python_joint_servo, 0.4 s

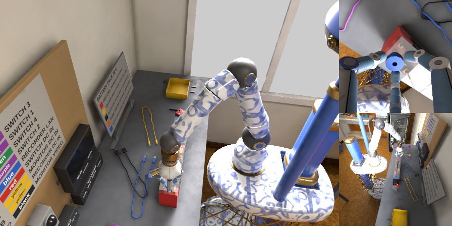R joints -10 16 23 120 -9 45 118, 385 191 155, 0 0 -100, 19 -98 0, 36, tips 0 -26 146, 22 13 146, -22 13 146. Torso joints 556. Base. Camera 304 771 1075, 11 -73 -67, -99 -16 2
arm.servo_j([-0.172, 0.288, 0.406, 2.098, -0.159, 0.783, 2.052])
arm.gripper.move(0.036)
arm.move_thumb(0.000, -0.026, 0.146)
arm.move_index(0.022, 0.013, 0.146)
arm.move_middle(-0.022, 0.013, 0.146)
torso.move(0.556)
base.move(0.000, 0.000, 0.000)

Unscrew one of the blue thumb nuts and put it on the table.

arm.servo_j([-0.274, 0.275, 0.295, 2.097, -0.123, 0.785, 2.793])
arm.move_thumb(0.000, -0.025, 0.146)
arm.move_index(0.023, 0.013, 0.146)
